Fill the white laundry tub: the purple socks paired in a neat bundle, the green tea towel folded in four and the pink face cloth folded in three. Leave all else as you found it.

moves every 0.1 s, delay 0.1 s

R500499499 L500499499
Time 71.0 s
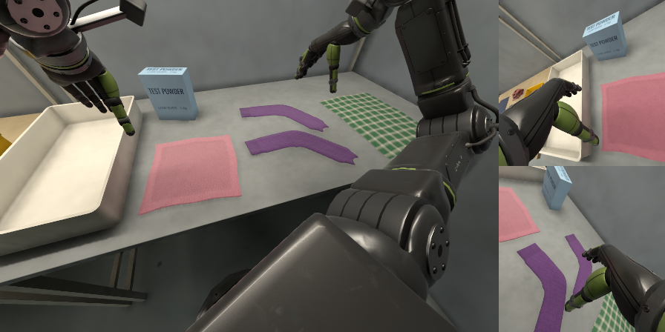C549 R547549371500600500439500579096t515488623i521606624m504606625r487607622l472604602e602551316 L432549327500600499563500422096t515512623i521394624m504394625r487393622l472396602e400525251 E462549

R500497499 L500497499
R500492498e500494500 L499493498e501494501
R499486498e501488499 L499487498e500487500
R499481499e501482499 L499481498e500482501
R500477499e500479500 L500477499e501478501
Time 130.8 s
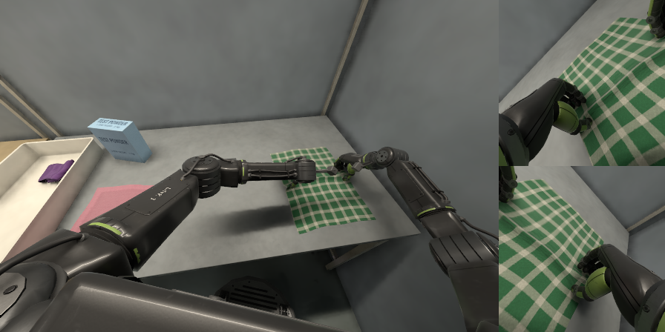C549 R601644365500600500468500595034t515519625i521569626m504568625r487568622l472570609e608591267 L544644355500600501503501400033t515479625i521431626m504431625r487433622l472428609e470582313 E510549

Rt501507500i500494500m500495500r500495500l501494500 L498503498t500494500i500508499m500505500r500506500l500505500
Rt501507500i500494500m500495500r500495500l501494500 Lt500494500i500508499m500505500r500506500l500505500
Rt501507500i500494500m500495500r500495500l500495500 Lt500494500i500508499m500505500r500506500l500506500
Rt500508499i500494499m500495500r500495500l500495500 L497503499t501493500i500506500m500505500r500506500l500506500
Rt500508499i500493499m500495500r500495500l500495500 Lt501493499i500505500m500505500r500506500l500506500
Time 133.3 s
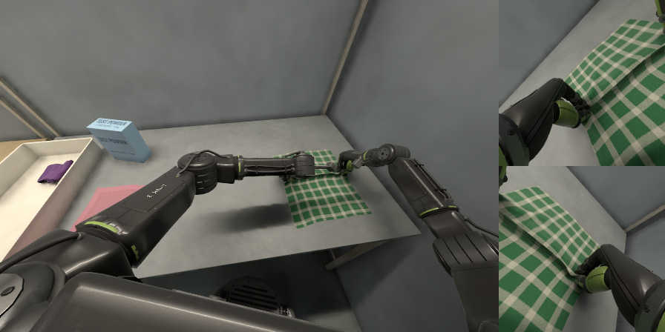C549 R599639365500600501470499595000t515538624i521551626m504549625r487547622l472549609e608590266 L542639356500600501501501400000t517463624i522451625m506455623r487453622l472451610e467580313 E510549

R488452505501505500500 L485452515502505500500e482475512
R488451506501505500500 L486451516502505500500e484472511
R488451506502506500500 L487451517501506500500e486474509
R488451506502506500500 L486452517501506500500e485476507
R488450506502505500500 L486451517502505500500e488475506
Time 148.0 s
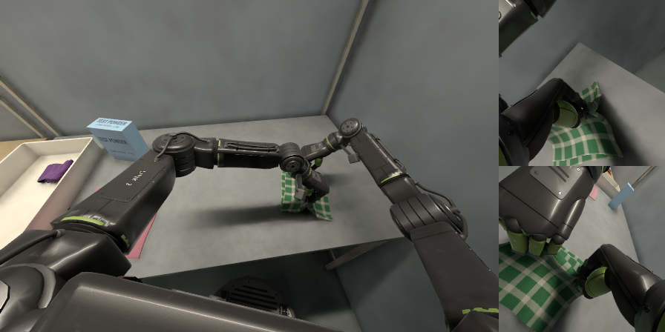C549 R556630356499600500400499505001t516531623i521547624m503546625r488547622l473549609e592584284 L553631323499600500400499504000t514464625i521450626m502450626r487452622l473451609e455570319 E510549

R499491498500501500500 L499491499500501500500
R499482499501502501500 L499482499500503501500e502489502
R499468499501504502500 L499468499501504501500e502479504
R498458499501506503500 L497457499501505502500
R490454501501507503500 L488454501501507502500
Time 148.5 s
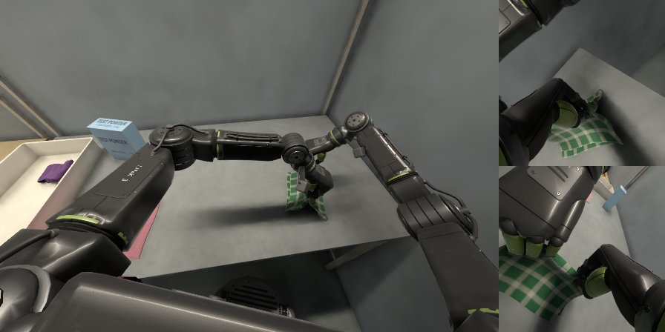C549 R556620355497600501400497509001t516531623i521546624m503547625r488547622l473549609e595583284 L553621323498600501400498509000t514464625i521450626m502450626r487452622l473451609e456565320 E510549

R481456503501508503500 L478456503501508502500
R469466505501508504500 L465466507500507503500
R462477507501507504500e489494510 L455477509500507503500
R458484509501506503500 L450484510501507502500
R457486509501506503500 L450486510501507502500e461492497
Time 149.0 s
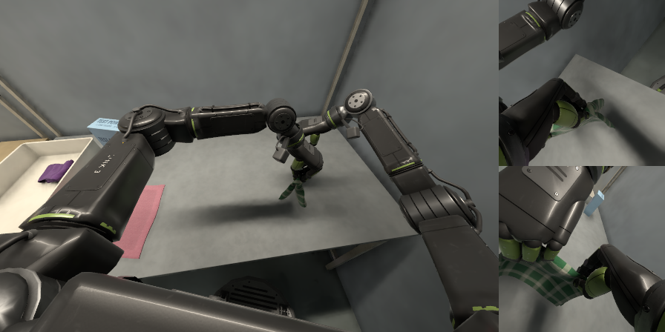C549 R541602359491599504403490523001t516531623i521546624m503547625r488547622l473549609e594578286 L537603327494600503403493522000t514464625i521450626m502450626r487452622l473451609e445556322 E510549

R457487508501507503500 L450487510500507503500
R458487508501507503500 L451487509500507503500
R458486508502506503500 L451486509501507503500
R458487508502506503500 L451487509501506503500
R458487508501506503500 L451487510500506503500e471495490
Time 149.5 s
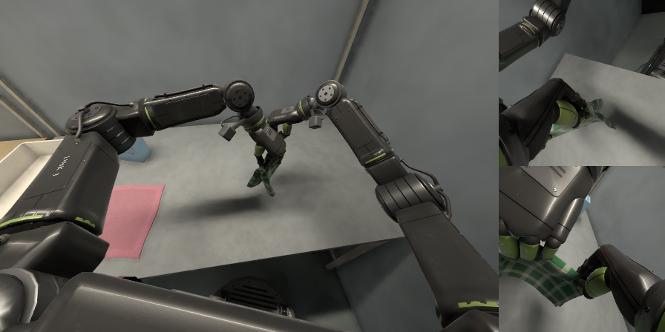C549 R518595364486599507407484534001t515531623i521547624m503547626r488547622l473549609e583576293 L510595333490599506407489535000t514464625i521450626m502450626r487452622l473451609e424552319 E510549

R459487508501507503500 L451487510500507503500e472494489
R459486508502507503500 L452487510501507503500e475495488
R460487508502506503500 L453487509501506503500
R462487508501506503500 L455488508500506503500
R465488507501506503500 L459489508500506503500
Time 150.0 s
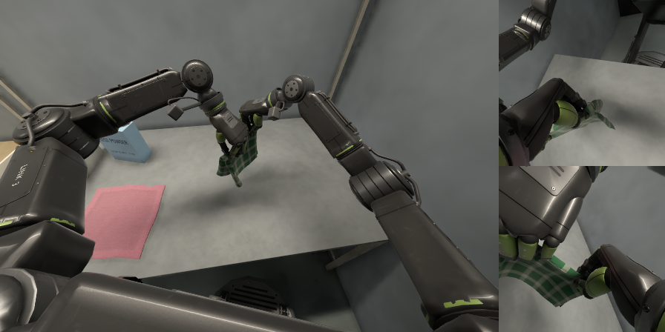C549 R495589369481598510413479545001t515531623i521547624m503547626r488547622l473549609e570573298 L483589339487599508412485546000t514464625i521450626m502450626r487452622l473451609e408551312 E510549

R474491505501504502500e484488505 L469491505501504502500e486494493
R484493503501503502500e493487504 L479493503501503502500
R494496501501502501500e497492502 L490496500
hold
R503499499
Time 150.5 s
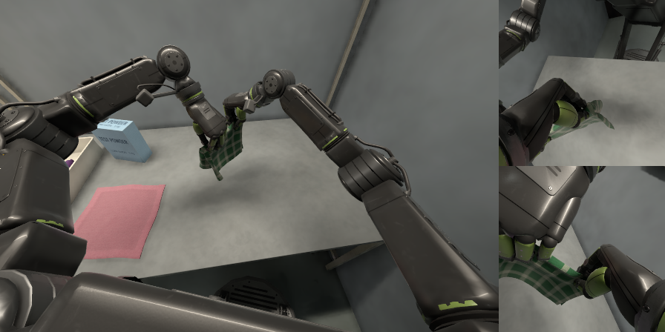C549 R484585372479597512417476550001t515531623i521547625m503547626r488547622l473549609e562567300 L470585342485598509416482551000t514464625i521450626m502450626r487452623l473451609e402548308 E510549

hold
L501499498
hold
B500504502
B500509506
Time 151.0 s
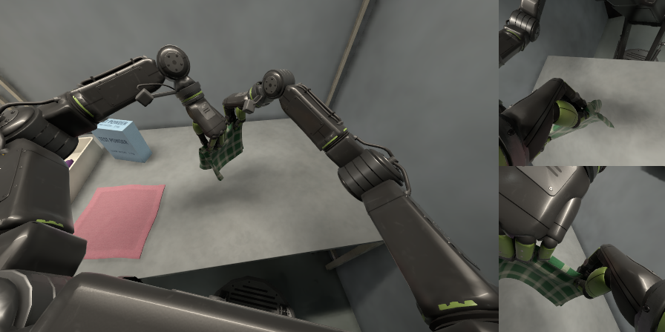C549 R484585372479597512417476550001t515531623i521547624m503547626r488547622l473549609e562567300 L470585342485598509416482551000t514464625i521450626m502450626r487452623l473451609e402548308 E510549

B501514509
B501519513
R500500500 B501525516
B501530519
B501534522
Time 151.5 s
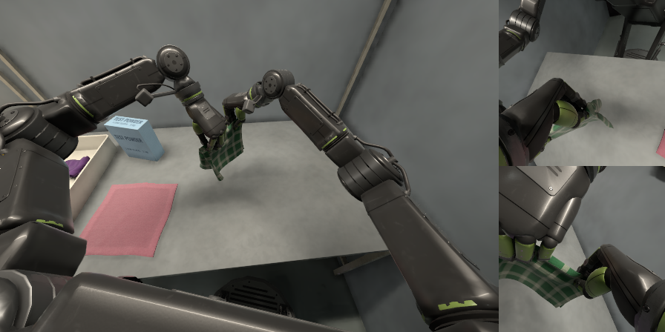C549 R483585372479597512417476550001t515531623i521547625m503547626r488547622l473549609e563567300 L469585342485598509416482551000t514464625i521450626m502450626r487452623l473451609e403548308 E510549

B501538525
B501543527
B501547530
B501550532
B501553534
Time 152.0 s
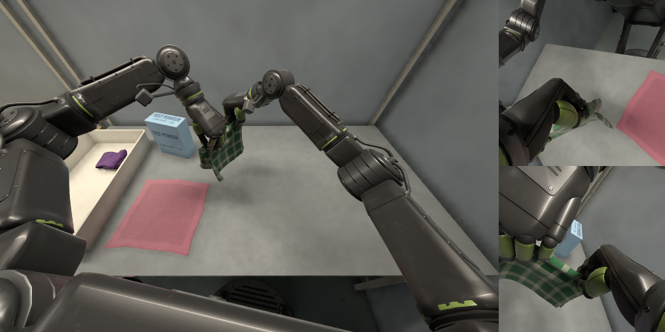C549 R483585372479597512417476550001t515531623i521547625m503547626r488547622l473549609e565567299 L470585342485598509416482551000t514464625i521450626m502450626r487452622l473451609e405548308 E510549

B501555536
B500557538
B500559538
B501561539
B501561540
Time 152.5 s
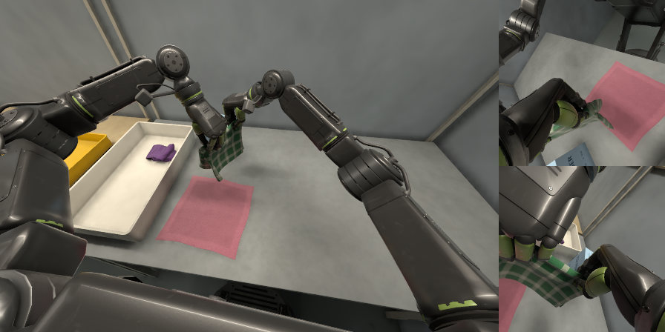C549 R483585371479597513417476550001t515531623i521547625m503547626r488547622l473549609e566567299 L470585341485598509416482552000t514464625i521450626m502450626r487452622l473451609e406548308 E510549

B501561540
B501561539
B501561539
B500560539
B500557538
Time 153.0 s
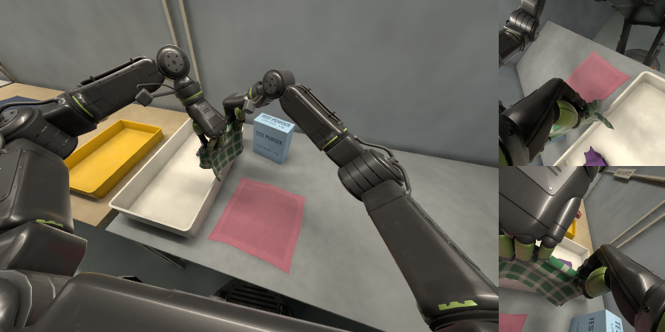C549 R484585371479597512417476550001t516531623i521547625m503547626r488547622l473549609e566567298 L470585341485598509416482552000t513464625i521450626m502450626r487452623l473451609e406548308 E510549

B501555536
B501553534
Ri496476486 B501550532
B501547530
B501544528
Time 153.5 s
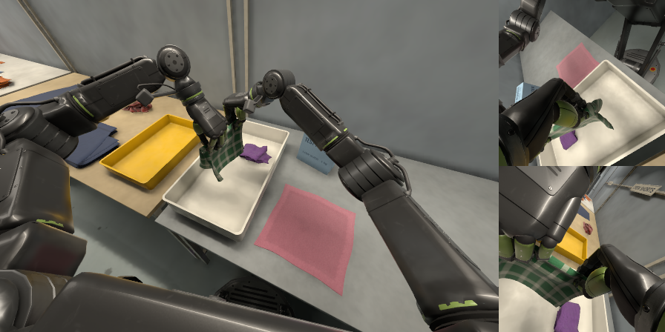C549 R484585372479597513417476550001t516532623i521547625m503547626r488547622l473549609e566567299 L470585341485598509416482552000t513464625i521450626m502450626r487452622l473451609e406548308 E510549

B501539526
B501535523
B501530519
B501525516
B501520513
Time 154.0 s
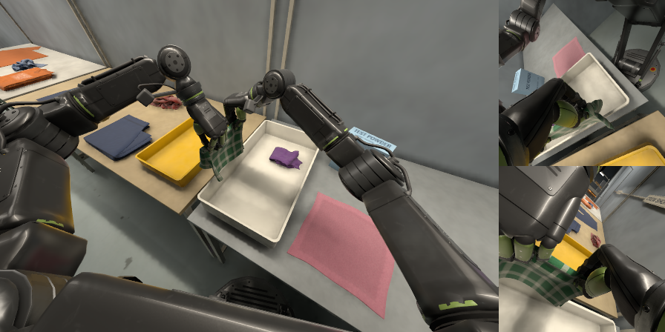C549 R484585372479597513417476550001t516532623i521547625m503547626r488547622l473549609e565567300 L471585341485598509416482551000t513464625i521450626m502450626r487452622l473451609e405548308 E510549

B501515510
B500510506
hold
hold
hold
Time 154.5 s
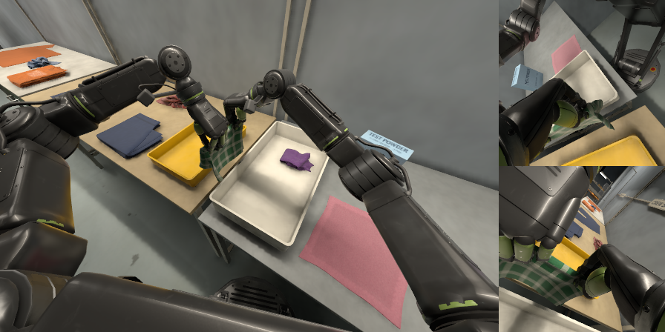C549 R485585372479597513417476550001t516532623i521547625m503547626r488547622l473549609e563567300 L471586341485598509416482551000t513464625i521450626m502450626r487452622l473451609e403548308 E510549

hold
hold
hold
hold
hold
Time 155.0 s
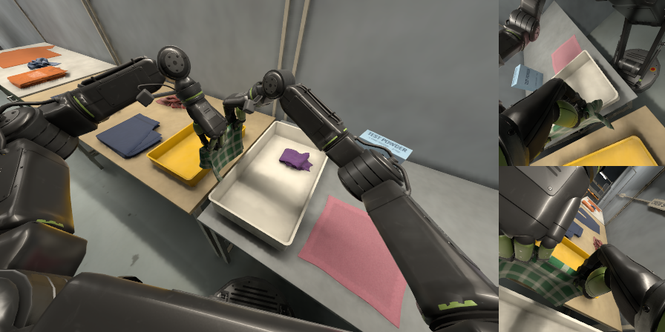C549 R484585372479597513417476550001t516532623i521547625m503547626r488547622l473549609e562567300 L470586342485598509416482551000t513464625i521450626m502450626r487452622l473451609e402548308 E510549

hold
R501499498
hold
hold
hold
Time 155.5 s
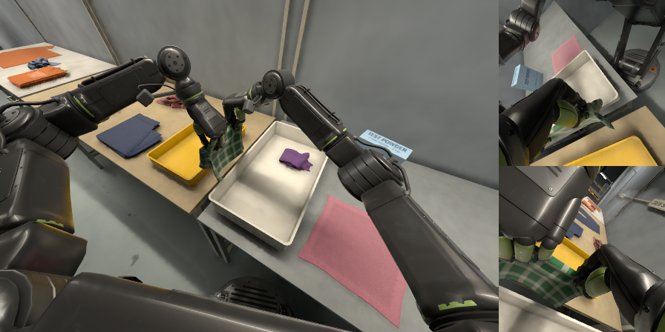C549 R484585372479597513417476550001t516532623i521547625m503547626r488547622l473549609e562567300 L470586342485598509416482551000t513464625i521450626m502450626r487452622l473451609e402548308 E510549

hold
R502506499501500501500e503502499 L500506498501500501500
R501516499502500503500e507507498 L499516498501500502500
R501529498503500505500e510519494 L500528497502499503500
R504537497503500506500 L501537495502499504500
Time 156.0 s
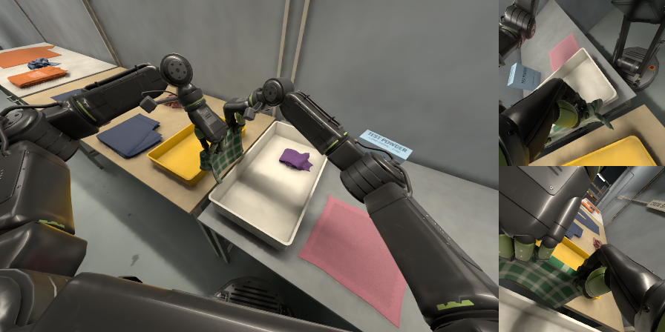C549 R483590372476596514417472549001t516532623i521547625m503547626r488547622l473549609e564568300 L470591342483598510416480551000t513464625i521450626m502450626r487452622l473451609e402549308 E510549

R510539493502500505500 L507539491502499503500
R517536489502500503500 L515536487502500502500
R522531486 L520531485501500501500
R525527486 L523527484
R525526486 L524526484
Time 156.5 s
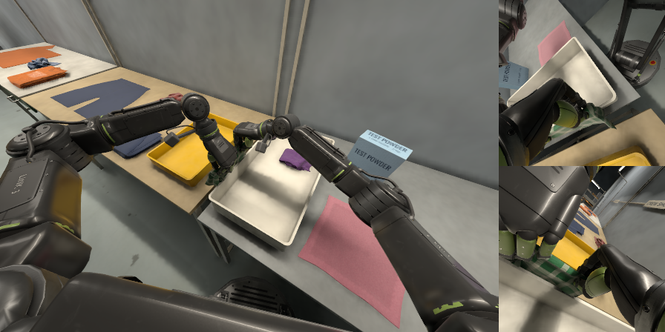C549 R490609367470594517419466548000t516532623i521548625m503547626r488547622l473549609e573584293 L476610337479597513417475550000t513464625i521450626m502450626r487452623l473451609e403557308 E510549

R524526486 L523526484e513509507
R523527487 L522527485
R523528487 L521527485
R523527487 L521528485
R524526486 L523527485
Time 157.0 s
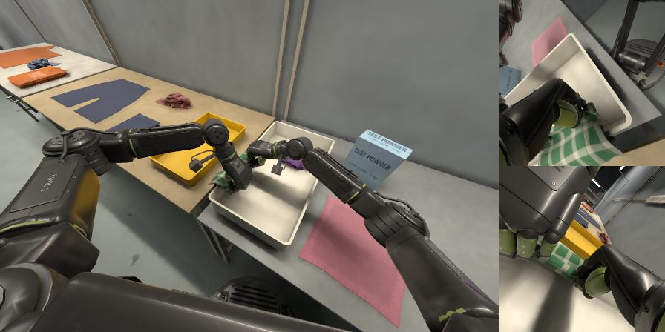C549 R502625360470594517419466548000t516532623i521548625m503547626r488547622l473549609e583593284 L487625330478597513417475550000t513464625i521450626m502450626r487452623l473451609e409563312 E510549

R526524485 L524525484
R527522485 L525522483
R527519484 L527520482
R527517484 L527517482
R523513486 L522513485
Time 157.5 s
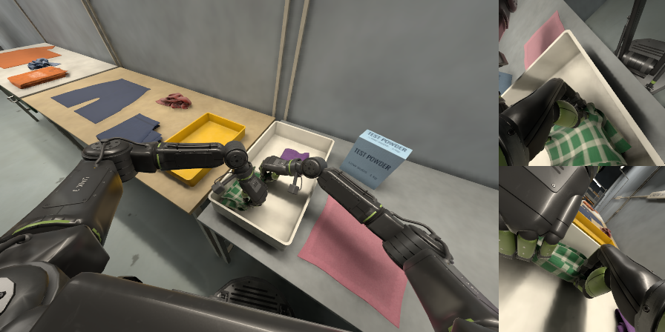C549 R515637352470594517419466548000t516532623i521548625m503547626r488547622l473549609e592600273 L501638322478597513417475550000t513464625i521450626m502450626r487452623l473451609e419571315 E510549

R517508490 L516509488
R510504495 L508505493
L502501497
hold
hold
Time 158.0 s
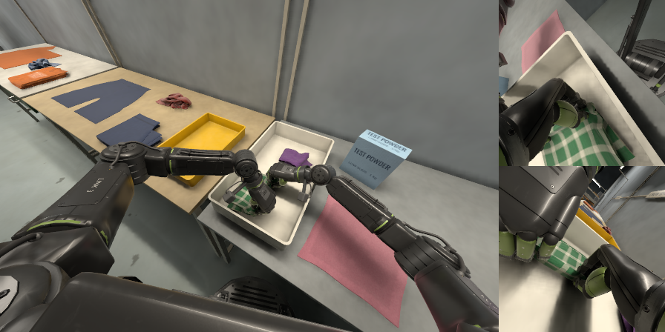C549 R521640349470594518420465548001t516532623i521548625m503547626r488547622l473549609e597602268 L506641318478597513417475550000t513464625i521450626m502450626r487452623l473451609e426575316 E510549

R500499499500500500500
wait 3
R500499499
hold
R500499499
hold
Rt505540479i496476487m502488492 Lt508455474i497526486m503514492r500501499l500499500
Rt502528489i498490495m501499497r499508501l498507501 Lt505470486i498512494m502503496r500493500l497492502
Rt500503499i500514502m500516501r499520501l497519502 Lt503499497i500488501m501485499r499480501l497481502
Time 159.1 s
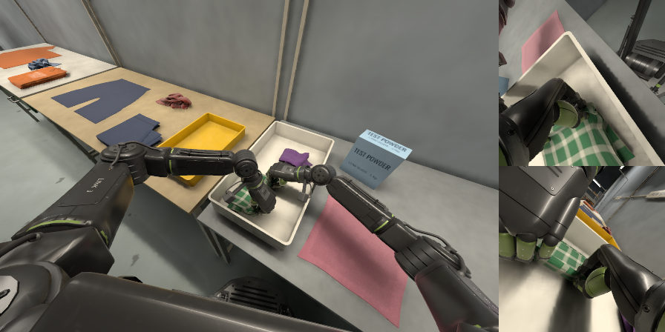C549 R521640349470594517420465548001t516532623i521548625m503547626r488547622l473549609e597601267 L506641318478597513417475550000t513464625i521450626m503450627r487452622l473451609e426575316 E510549

Rt499486501i500528501m500525500r500528500l499526501 Lt502518500i501476500m500472501r499473500l499473500
Rt499480502i501528500m501522500 Lt502525501i502477500m501477499r500479499l502478499
Ri500520499m501516499 Li501481499m501485499r501489498
Rt499492500i500507499m500509499r500505499l502507498 Lt500509500i500492499m500496498r501495499l502494499
Rt500498500m500504500 Lt500501500m500499500
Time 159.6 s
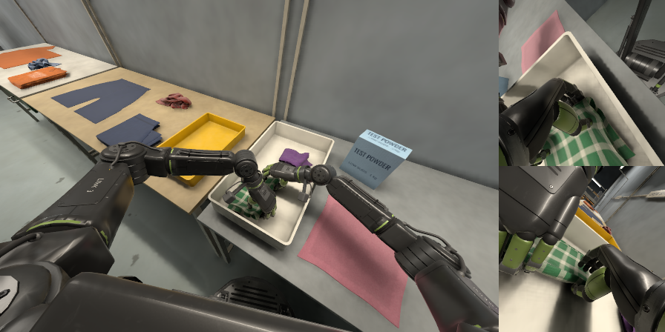C549 R521640349470594517420465548042t515518624i521577626m504573625r487576622l471575611e597601267 L506641318478597513417475550044t515483624i521425626m504423625r487424622l472423610e425575316 E510549

Rt500499500i500499500
hold
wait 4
R501499498 L501499498
R506499496 L506498496
R512498494 L510496493
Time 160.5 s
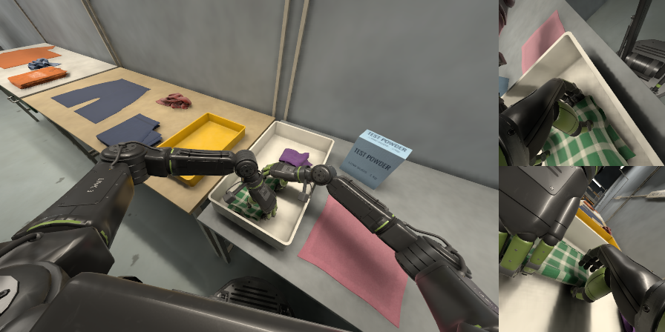C549 R521640348470594517420465548046t515516624i521577625m504577625r487578622l473580609e597601267 L507641318478597513417475550047t515484624i521422625m504422625r487422622l473420609e426575316 E510549

R514496492 L513494491
R514494491 L514494490
R513493491500500499500 L514493491
R512491492 L512491492499500499500
R508486494498500497500 L508486494498500497500
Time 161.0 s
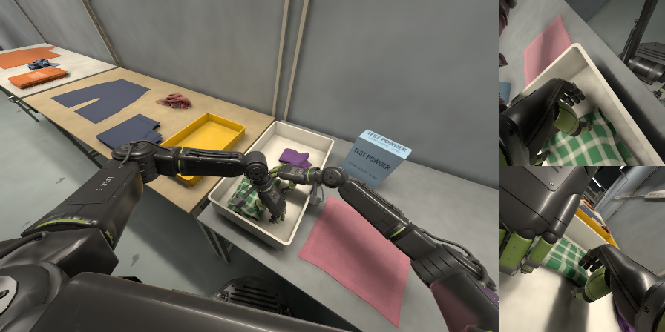C549 R529638344471594518419466548046t515516624i521577625m504577625r487578622l473580609e603600263 L514638313478597513417475550047t515484624i521422625m504422625r487422622l473420609e431575317 E510549

R504479496496500494500 L504479496498500496500
R501465498495500490500 L501466498496500493500
R499454499493500487500 L499455499494500491500
R497449499492500486500 L498450500494500490500e484485500
R497452499492500487500 L498452500494500491500e486485500
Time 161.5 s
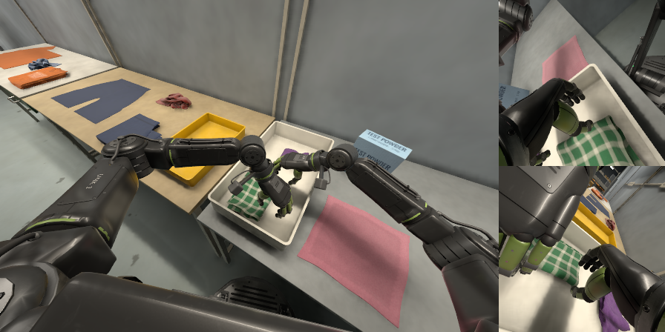C549 R531621343487599509415484551046t515516624i521577625m504577625r487578622l473580609e606591269 L517621312490599506415489551047t515484624i521422625m504422625r487422622l473420609e428571318 E510549

R498463500494500490500 L498463499495500493500
R499476500496500493500 L499476499497500495500
R500488499 L500488499
R500496499499500499500 L500496499
R500499499
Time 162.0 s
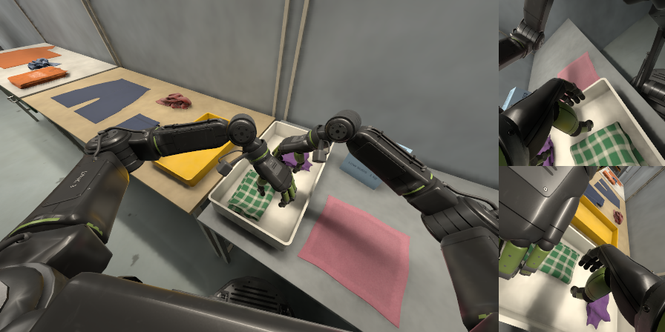C549 R531607343501600500414500552046t515516624i521577625m504577625r487578622l473580609e604579279 L517607312500600500414501551047t515484624i521422625m504422625r487422622l473420609e424566317 E510549

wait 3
L500500499
hold
hold
R501499498 L501499498
R507500496 L505500495
R515501494 L511501491500501500500
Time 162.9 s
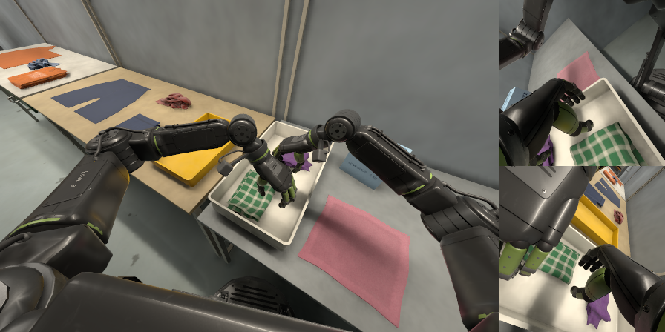C549 R531607343501600500414501552046t515516624i521577625m504577625r487578622l473580609e603579279 L517608312500600500414500551047t515484624i521422625m504422625r487422622l473420609e424566317 E510549

R526503490500501501500 L519503485
R536504487500502501500 L527505481500501500500
R543505484500502500500 L531506477500502500500
R546506483500502500500e527495468 L533505476500502500500e534501504
R546506483500502500500 L533506475500502500500
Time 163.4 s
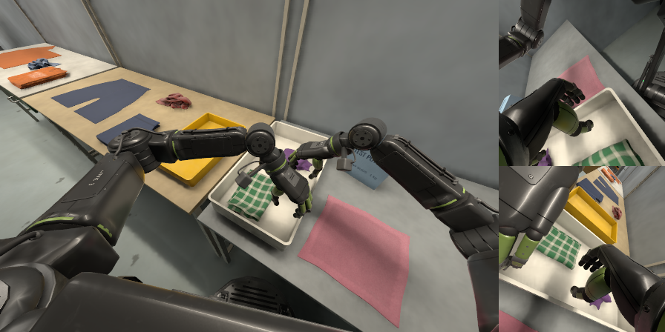C549 R547609337500600500416500554046t515516624i521577625m504577625r487578622l473580609e614579268 L528610304500600499415500553047t515484624i521422625m504422625r487422622l473420609e435568320 E510549

R545506483500502500500 L533505475
R544505483500502500500 L532506476500502500500
R545506483 L532506476
R545506484500502499500 L533506476500502499500
R544507484 L532507476500502499500
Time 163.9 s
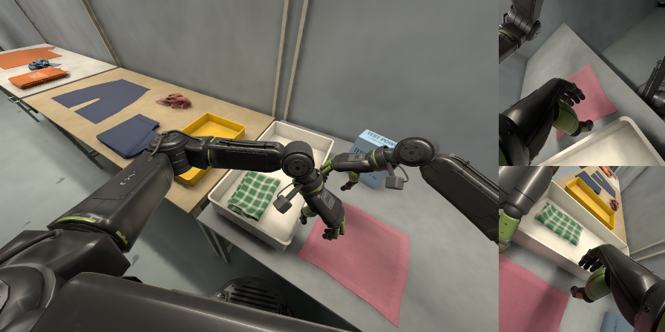C549 R573613328500600501417499556046t515516624i521577625m504577625r487578622l473580609e625575249 L547614291499600499417499556047t515484624i521422625m504422625r487422622l473420609e455570320 E510549

R542512485500502500500 L530512477501502499500e535504491
R538520486500502500500 L527520479501502500500
R527529490499502500500 L519529485500502500500
R515534494499502500500 L511534491500502499500
R505529497 L504529497i500501500
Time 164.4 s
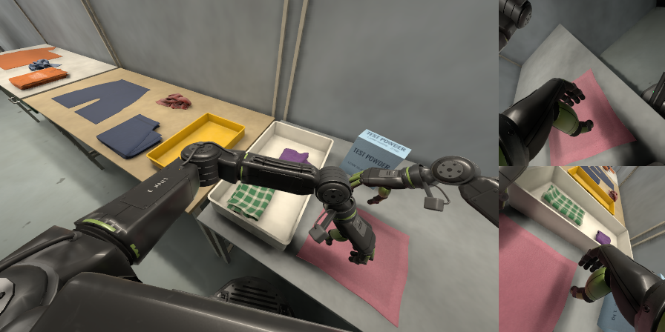C549 R594623322499600500420499560046t515516624i521577625m504577625r487578622l473580609e629573236 L562624280499600500420499560047t515484624i521422625m504422625r487422622l473420609e472575315 E510549

R500520499500501499500 L499519499500501499500
R498509499 L498509499
hold
R499499499
hold
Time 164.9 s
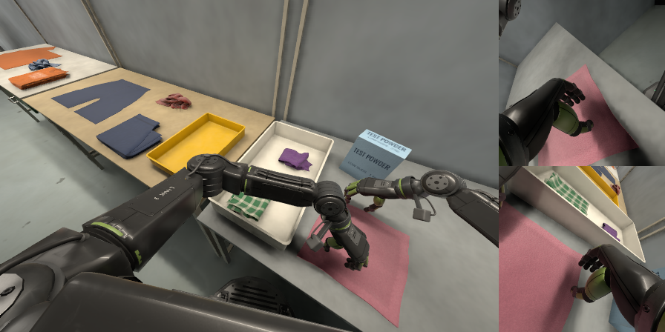C549 R596633321500600500421500561046t515516624i521577625m504577625r487578622l473580609e629575235 L564634279500600500421500561046t515484624i521423625m504422625r487422622l473420609e473580312 E510549

hold
hold
R498498500 L498498500
hold
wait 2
R496503499 L498504499
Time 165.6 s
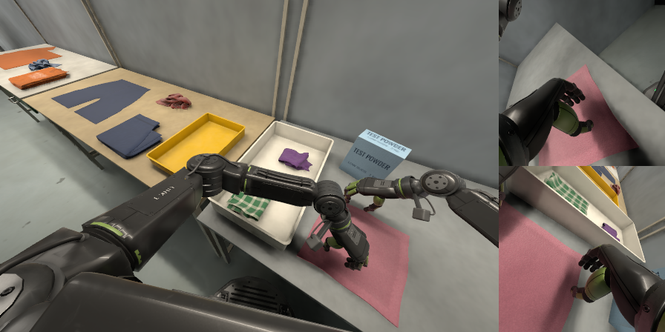C549 R596633321500600500421500561046t515516624i521577625m504577625r487578622l473580609e629576235 L564633279500600500421500561046t515484624i521423625m504422625r487422622l473420609e473580312 E510549

R492512498501499500500 L496513499501498500500
R490517497501498500500 L495518500
R492517497500498500500 L496519499500498500500
R495515498 L497517499
R497513499 L498514499
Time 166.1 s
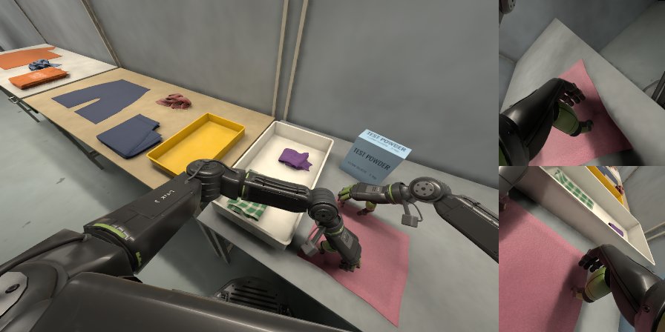C549 R592641320500600500419500559046t515516624i521577625m504577625r487578622l473580609e628579236 L562641279499600500419499559046t515484624i521423625m504422625r487422622l473420609e471584311 E510549

R498510499 L499510499
R499507499 L499506499
R499506499t500501500 L499505500
Rm499501500 Li500499501
R500505498 L499504500t500498500
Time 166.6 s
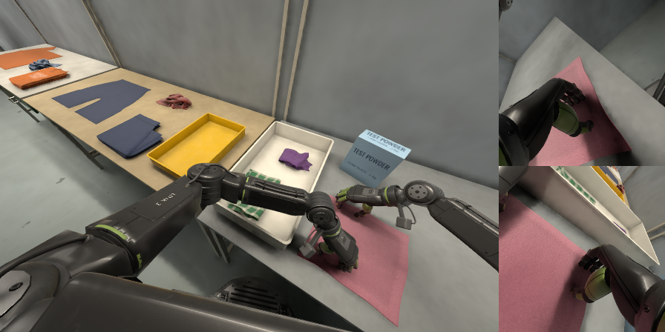C549 R592644321500600501419499559046t515515624i521576625m504576625r487578622l473580609e627581237 L563645280500600501419500559046t515485624i521424625m504423625r487422622l473420609e472586311 E510549

Rt500502500i500502500m499502501 Li500498501
hold
Rt501502500 Li500497500
R499505499 Lt500497500
Rt500506500i500496500m500496500r500495500l500494500 Lt500494500i500505500m500504500r500505500l500505500
R499504499t500505500
Ri500496500m500496500r500495500l500494500 L498503500m500505500r500505500l500505500
Rt500505500i500496500m500496500r500495500l500494500 Lt500495500i500506500m500505500r500505500l500505500
Ri500496500m500496500r500495500l500495500 Lt500495500i500506500r500505500l500505500
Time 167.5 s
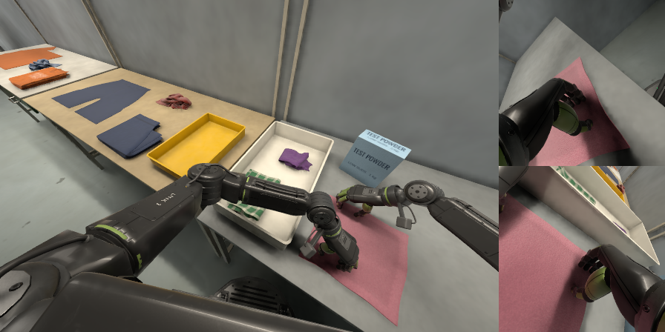C549 R592644321500600501419499559042t515517624i521574625m504574625r487573622l473574609e627581237 L563644280500600500419500559040t515482625i521427626m504426625r487427622l473425609e472586311 E510549

R499503498t500505500i500496500m500496500r500495500l500495500 Lt500495500i500506500m500505500r500505500l500505500
Rt500506500i500496501m500496501r500495500l500495500 Lt500494500i500507500r500505500l500505500
Rt500506500i500496501m500496501r500495500l500495500 Lt500494499i500507499m500505500r500505500l500505500
Rt500507500i500495500m500496500r500495500l500495500 Lt500494499i500507499m500505500r500505500l500505500
R500504498t500507500i500492500m500494500r500495500l500496500 Lt501494499i500507499r500505500l500505500
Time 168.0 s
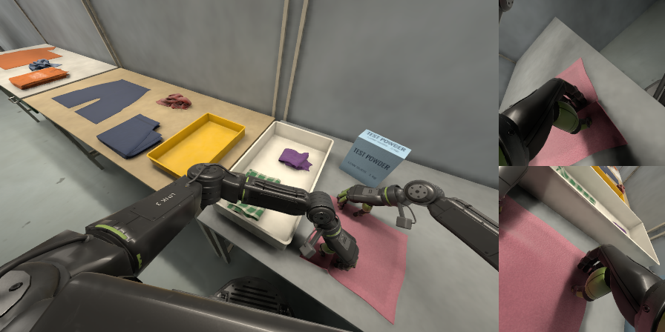C549 R592644321500600501419499559034t515520625i521570626m504569626r487566622l472566609e627581237 L563644280500600500419500559028t514477625i521434626m504432625r487434622l472432609e472586310 E510549

Rt500507500i501492500r500495500l500496500 Lt501496500i500505500m500504500r500505500l500505500
Rt500508499i500493499m500495500r500495500l500496500 Lt501496500i500504500m500504500r500505500l500505500
Rt500508499i500492499m500495500r500495500l500496500 L498504500t500496500i500505500m500504500r500505500l500505500
Rt500508499i500493499m500495500r500495500l500496500 Lt500496500i500505500m500504500r500505500l500505500
Rm500495500r500495500l500496500 Lt500495500i500505500m500504500r500505500l500505500
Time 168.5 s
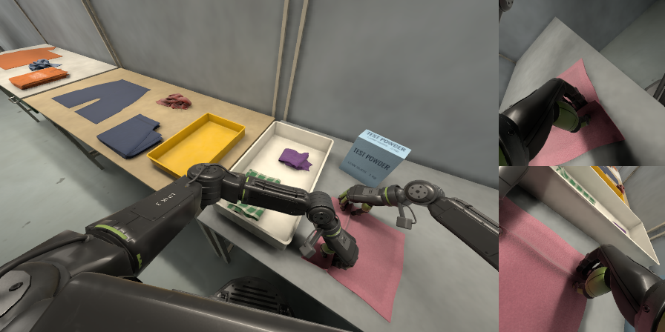C549 R592644321500600501419499559019t515527625i521560626m504561625r487558622l472560609e627581237 L563644280500600500419500559017t515471624i521440626m504439625r487442622l472440609e472586310 E510549

Rt500506500i500494500m500495500r500495500l500495500 Lt500495500i500506499m500504500r500505500l500505500
R499503498t500506500i500495500m500495500r500494500l500495500 L497504500t500495500i500507499m500504500r500506500l500505500
Rt500507500i500494500r500494500l500495500 Lt500494500m500504501r501506500l500505500
Rt500503499i500492498m500495500l501495500 Lt500493500i500501500m500505500r501505500l501505500
Ri500492498m500495500 Lt500497500m500505500
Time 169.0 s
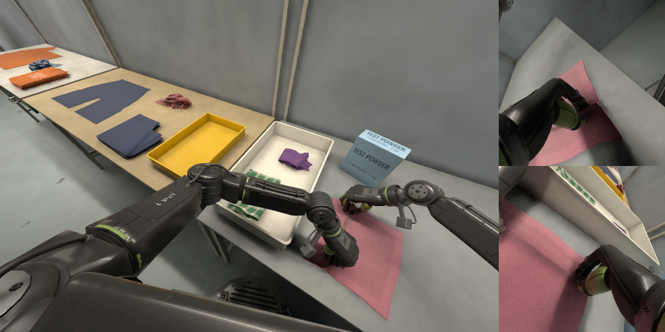C549 R592644321500600501419499559008t515531625i521555627m504554625r487550622l472553609e627581237 L563644280500600500419500559008t515468625i521446626m504444625r487450622l472448609e472586310 E510549

Ri500496499m500495500 L497504500t500498499m500506499
Rt501504499l500499500 Lm500506499
Rt502521494i499490496m500496498 Lt501485496i500506498m500503498
Rt504537484i498481491m501492495 Lt504467488i499515494m500506496l500499500
Rt507548473i497475486m501489492r500499500 Lt506454476i498523488m501510493
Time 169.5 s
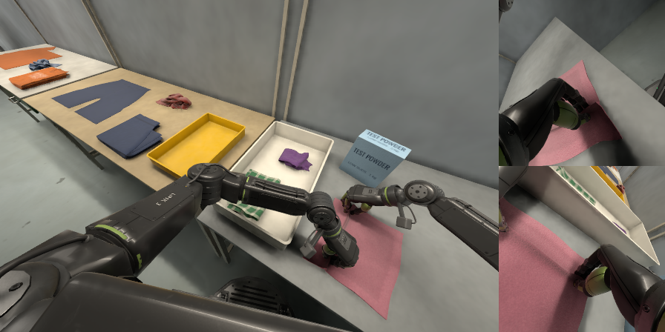C549 R592644321500600501419499559004t515531625i521550626m504549626r487548622l472549609e627581237 L563644279500600500419500559006t514468625i521446626m504448626r488452622l473451609e472586310 E510549

R499503499t507546474 Lt507454473i498524487m501512493
Ri497475487m500489494 Li498525487
Lr500501499l500501500
Ri497474486 Li498525487
R499501499t506546474m498487493 L498501500
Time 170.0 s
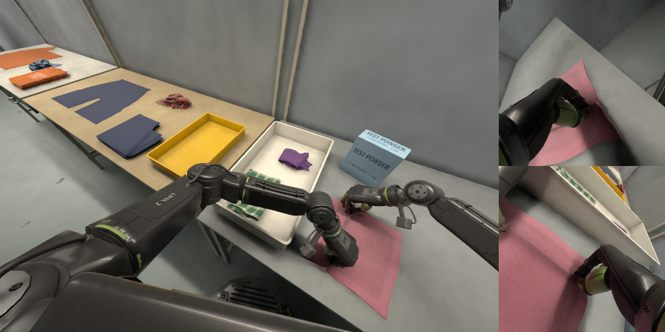C549 R592644321500600501419499559000t515535624i521549625m507549625r487547622l472549609e627581237 L563644280500600500419500559000t514462624i520446626m503447625r488452622l473450609e472586310 E510549

R499493498 L498493500e499503499
R499482499500499500500 L498482499500499501500e499503499
R499465499m499487493 L498466499
R498452499500499499500 L498453499
R498447499 L499447498e504468512
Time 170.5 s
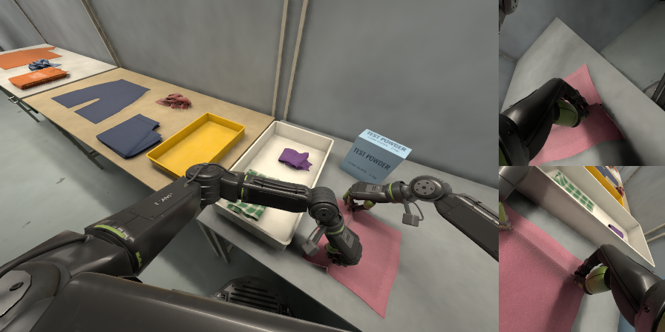C549 R592636320499600500419499558000t515536624i521550625m506549625r487547622l472549609e628577235 L562637279499600500419499558000t514461624i521446626m503447625r487452622l473451609e471585311 E510549

R499446499500499500500i497473485 L499446498500499500500e506466511
R500445500 L499445498e506459511
R499445500499499500500 L499445498500499500500e505448511
R498444500500499500500 L499445498e504442508
R498444499500499500500e501493506 L499446498500499500500e503443503
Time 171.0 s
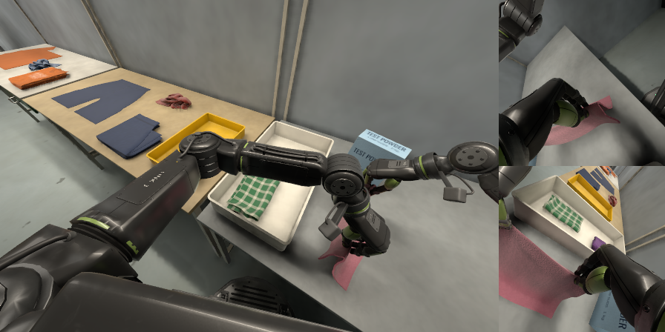C549 R592607320500600500418500557000t515536624i521550626m503548625r487547622l472549609e630569237 L563607279499600501418499557000t514461624i521446626m503447625r487452622l473451609e472564317 E510549

R498444499e499488515 L499445498e502441498
R497446501499499500500 L497446500500499501500e498442495
R492448506500499500500 L492448504e493456495
R483456513500498500500 L484456510500499500500e486479500
R470474523 L472474519e475495506
